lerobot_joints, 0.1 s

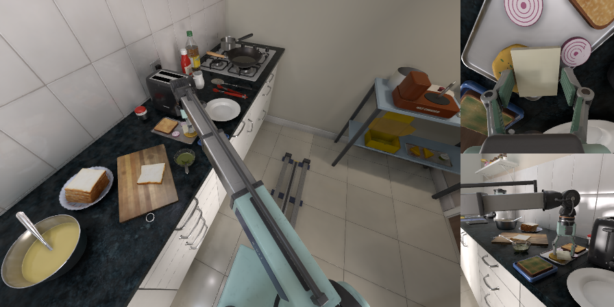R joints -53 96 200 200 0 -96 -80, 568 683 33, 0 0 -100, 73 68 0, 65. Torso joints 586. Base. Camera 24 201 669, 57 25 -78, 41 -91 0
{"j1.pos": -52.8, "j2.pos": 95.6, "j3.pos": 200.3, "j4.pos": 200.3, "j5.pos": 0.0, "j6.pos": -95.5, "j7.pos": -80.2, "grip.pos": 67, "t1.pos": 585.9, "forward.pos": 0.0, "left.pos": 0.0, "turn_left.pos": 0.0}

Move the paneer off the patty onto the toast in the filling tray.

{"j1.pos": -52.8, "j2.pos": 95.5, "j3.pos": 200.1, "j4.pos": 200.1, "j5.pos": 0.0, "j6.pos": -95.4, "j7.pos": -80.2, "grip.pos": 67, "t1.pos": 586.0, "forward.pos": -0.1, "left.pos": 0.0, "turn_left.pos": 0.0}
